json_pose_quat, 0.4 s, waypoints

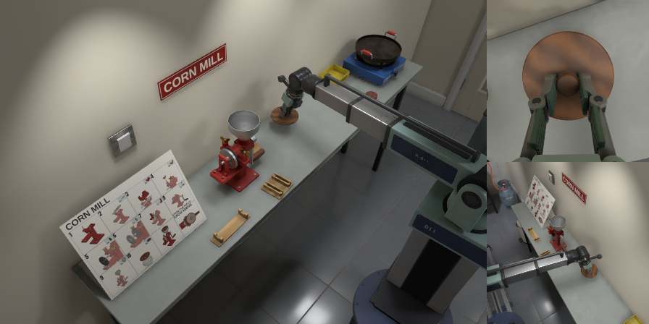R -108 -796 92, -9 -29 -95, -96 29 0, 26. Base. Camera 1062 -35 1275, -51 -44 -74, -65 76 0
{"arm": {"position": [-0.108, -0.796, 0.092], "rotation": [0.124, 0.590, -0.793, 0.092], "gripper": 0.026}, "base": [0.000, 0.000, 0.000]}

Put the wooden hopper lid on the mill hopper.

{"arm": {"position": [0.003, -0.781, 0.236], "rotation": [0.123, 0.589, -0.794, 0.091], "gripper": 0.000}}
